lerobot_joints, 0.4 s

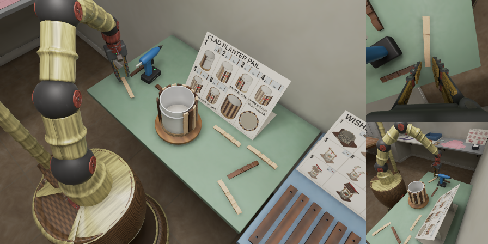R joints -41 26 17 94 -2 46 -28, 478 381 45, -1 -5 -100, -94 33 0, 32. Torso joints 128. Base. Camera 23 -472 1001, 40 38 -83, 69 -72 0
{"j1.pos": -41.0, "j2.pos": 25.6, "j3.pos": 17.2, "j4.pos": 93.7, "j5.pos": -2.1, "j6.pos": 45.5, "j7.pos": -28.0, "grip.pos": 24, "t1.pos": 127.8, "forward.pos": 0.0, "left.pos": 0.0, "turn_left.pos": 0.0}

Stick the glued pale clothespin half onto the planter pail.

{"j1.pos": -41.0, "j2.pos": 26.5, "j3.pos": 18.0, "j4.pos": 93.8, "j5.pos": -2.1, "j6.pos": 43.6, "j7.pos": -27.9, "grip.pos": 24, "t1.pos": 127.8, "forward.pos": 0.0, "left.pos": 0.1, "turn_left.pos": 0.0}
